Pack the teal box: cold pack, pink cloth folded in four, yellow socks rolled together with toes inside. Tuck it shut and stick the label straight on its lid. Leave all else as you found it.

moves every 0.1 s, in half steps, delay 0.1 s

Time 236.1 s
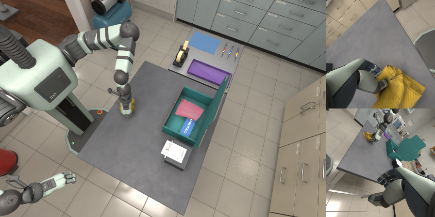C563 R412690261500600500582500558040t513513604i517566605m503565605r490566602e327634255 L462721362498591541497459591006t514467602i517449605m504448604r490451603e471635423

L498476521467500499500m500504499r500501499
L497470531453500499500i500509497r500502499
L498472536446500499500t500489496
L498476538443500499500
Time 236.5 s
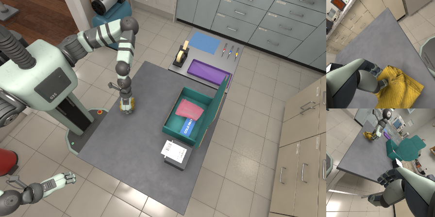C563 R412690260500600500582500558040t513513604i517566605m503565605r490566602e327634255 L462718365499598521497479598005t514467603i518449605m503449605r490452602e468638441

L497482541444500497500m500504498
L497490541443498499500i499509497
L499494540443498499500
L500502542444500497500
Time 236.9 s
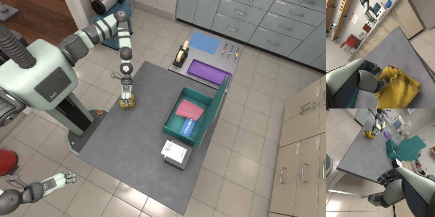C563 R413690261500600500582500558040t513513604i517566605m503565605r490566602e327634255 L462714371500598479497521598005t514466603i518449605m503449605r489453602e449654471

L502510540444500497500m500504499
L500512534449498497500r500501500
L499512530456498497500
L500508517474500498500i499510497m501505498
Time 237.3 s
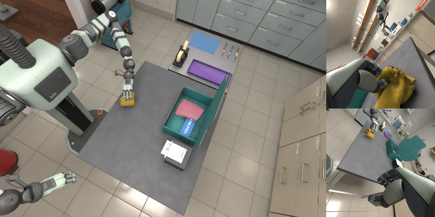C563 R412690261500600500582500558040t513513604i517566605m503565605r490566602e328634255 L462715378501582443497557582004t514466603i518449605m503449605r489453602e432662483

hold
Lr500501500
L497498500t501489496
hold
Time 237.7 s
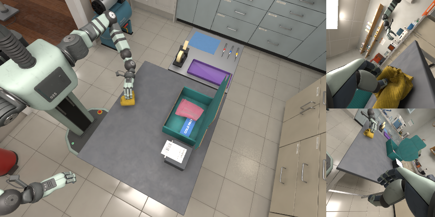C563 R413690261500600500582500558040t513513604i517566605m503565605r490566602e328634255 L462716380502575434498566575004t514466603i517449605m504449605r489454602e431662483

Lr500501500
Lm500505498
L497498500
hold
hold
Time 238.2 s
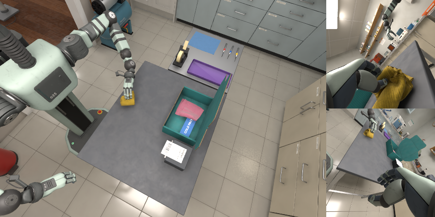C563 R413690261500600500582500558040t513513604i517566605m503565605r490566602e328634255 L462716380502576434498566575004t514466603i517449605m504450605r489454602e431662483

hold
L498496501t500490496
L500496503t500497499i500505498m500502499r500497500
L500494503t499506501i500499500m500498500r500493500
Lt499507502
L498496501t499510501i500494500m500495500r500493500
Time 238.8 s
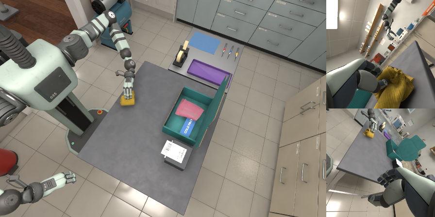C563 R413690261500600500582500558040t513513604i517566605m503565605r490566602e328634255 L462715380502576435498566576007t514468603i517449605m503449605r489451602e430662483

L498496501t499506501i501497500m500498500r500498500
L498494504t499506500i500496500m500496500r500496500
L499494506t500501500i500499500m500499500r500498500
L498488511t500503500i500496500m500496500r500495500
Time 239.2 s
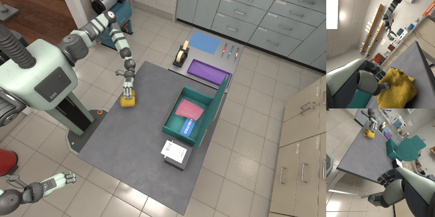C563 R413690261500600500582500558040t513513604i517566605m503565605r490566602e328634255 L462714380502576435497566576019t512477605i518445605m503445605r489446602e429662484

L497478520504500499500t500501500i500499500m500499500r500498500
L496464515520500501500t500504500i500496500m500496500r500495500
L496452505536500502500t500507500i500493500m500493500r500493500
L498452494548502503500t500510500i500490500m500490500r500490500
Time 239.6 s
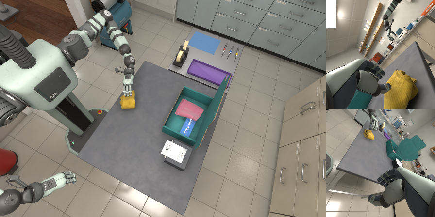C563 R413690261500600500582500558040t513513604i517566605m503565605r490566602e328634255 L461710383502579439497561579025t512480605i518442605m503442605r489441602e424663486

L502458486554502501500t500511500i500489500m500489500r500490500
L506466481556500503500t500511500i500489500m500489500r500489500
L507474478554500501500t500511500i500489500m500489500r500489500
L505480479547500501500t500512500i500489500m500489500r500489500
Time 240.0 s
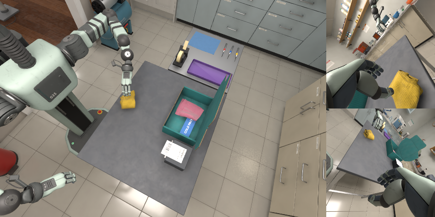C563 R413690261500600500582500558040t513513604i517566605m503565605r490566602e328634255 L462702382500596472497528596049t512491605i518429605m503429605r489429603e435658481

L503484483537500501500t500512500i500492500m500489500r500489499
L500492493523500501500t501511499i500490499m500489500r500489499
L499496498t501508499i500492499m500491500r500492500
hold
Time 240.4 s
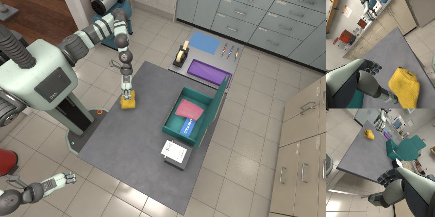C563 R413691260500600500582500558040t513513604i517566605m503565605r490566602e327634255 L463699379500600499497501600078t512506604i518416605m503415606r489415602e451649469

L498500504
hold
Li500499500
Lt500503499i500495498m500498499r500499499
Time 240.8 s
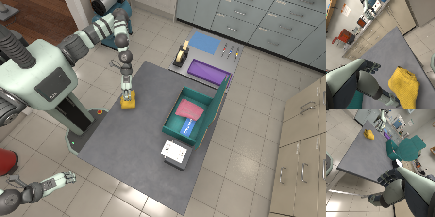C563 R413690261500600500582500558040t513513604i517566605m503565605r490566602e327634255 L463699379500600500497500600080t513510603i518411604m503410605r489410603e451649469

Lt500510495i500488494m500492495r500495497
Lt498515492i500485491m500488493r500488493
Lt499517488i500485490m500483488r501485491
Lt499512490i500487489r501485489
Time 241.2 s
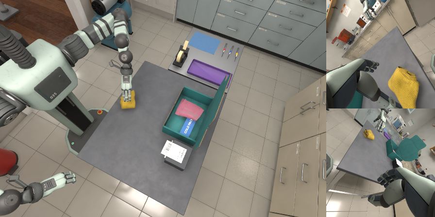C563 R413690261500600500582500558040t513513604i517566605m503565605r490566602e327634255 L463699379500600500497500600080t512522598i518401600m503401600r489402598e451649469

Lt501506493m500491492
Li500496495m500496497r500494495
hold
L497502500500498500500t500499502i500505504m500502502r500503502
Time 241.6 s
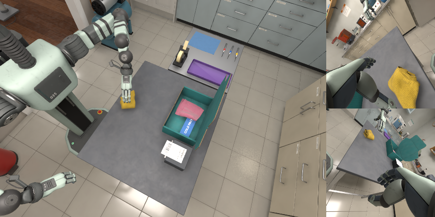C563 R413690261500600500582500558040t513513604i517566605m503565605r490566602e327634255 L463699379500600500497500600080t513531589i518390590m503390591r490390589e451649469

L494514499500490500500t500495505m500506504r500505504
L492532499500482500500
L488550496500472500500t500498501i500502501m500501500
L485562496500468500500t500495503i500504502m500501500
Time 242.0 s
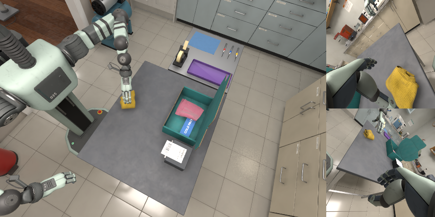C563 R413690261500600500582500558040t513513604i517566605m503565605r490566602e327634255 L462703379499600500487500599080t513527593i518395594m503394595r490394592e451649469

L489560498499476498500t499500500i500501500m500501501
L494554499499486498500t500501499i500501500m500500501
L498550501t500497502i500503502m500502502
L498548501t500501500i500499500m500499500
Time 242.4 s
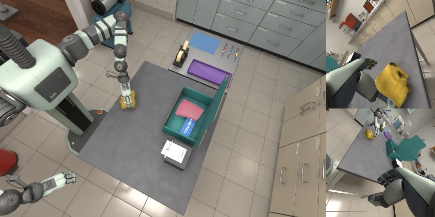C563 R413690261500600500582500558040t513513604i517566605m503565605r490566602e327634255 L461716378500600500472500596080t513526593i518398595m503394595r490394592e452652468

L498544501t500496502i500501500m500501500
L498534501500500500500t500502499i500497498
L498520501t500501499i500498499
hold
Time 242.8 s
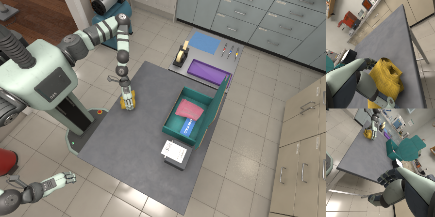C563 R413690261500600500582500558040t513513604i517566605m503565605r490566602e327634255 L461725378500600500472500596080t513524595i518397595m503396595r490394592e453655468

hold
Li500502501m500501501r500502502
Lt500496503i500505504m500504504r500506504
Lt500493505i500508506m500507506r500509506
Lt500490506i500510507m500510507r500511507
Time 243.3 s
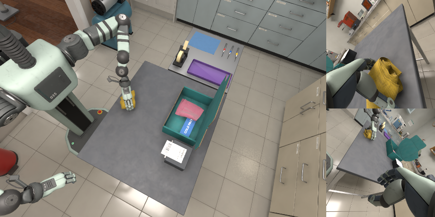C563 R413690261500600500582500558040t513513604i517566605m503565605r490566602e327634255 L461725378500600500473500596080t513524595i518399597m503398598r490398595e453655468

Lt500492505i500511506m500511506r500511506
Lt500494504i500512505m500512504r500511504
Lt500495503i500512503m500512502r500511502
Lt500494503i500510502m500511501r500511501
